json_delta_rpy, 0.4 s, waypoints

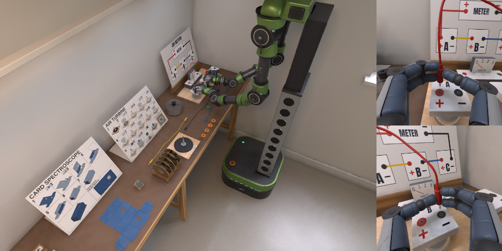R 547 -94 944, 93 -36 -1, -36 -93 0, 5, tips 0 -12 127, 12 10 130, -12 11 130. L 550 101 952, 100 -2 0, -2 -100 -7, 5, tips 0 13 127, 12 -8 130, -12 -9 130. Base. Camera -161 1421 2138, 34 -59 -73, -87 -48 -2

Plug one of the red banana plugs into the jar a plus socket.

{"right": {"position": {"x": 0.7, "y": -0.2, "z": -1.8}, "rotation": {"roll": 0.0, "pitch": 0.1, "yaw": 0.0}, "grip": 0.00, "thumb": {"thumb_x": 0.0, "thumb_y": 8.2, "thumb_z": -4.4}, "index": {"index_x": 0.0, "index_y": -6.7, "index_z": -3.4}, "middle": {"middle_x": 0.0, "middle_y": -7.2, "middle_z": -4.0}}, "left": {"position": {"x": 0.6, "y": -0.2, "z": -1.8}, "grip": 0.00, "thumb": {"thumb_x": 0.0, "thumb_y": -6.6, "thumb_z": -3.4}, "index": {"index_x": 0.0, "index_y": 6.3, "index_z": -3.5}, "middle": {"middle_x": 0.0, "middle_y": 6.6, "middle_z": -3.4}}, "base": {"forward": 0.1, "left": 0.0, "turn_left": 0.0}}
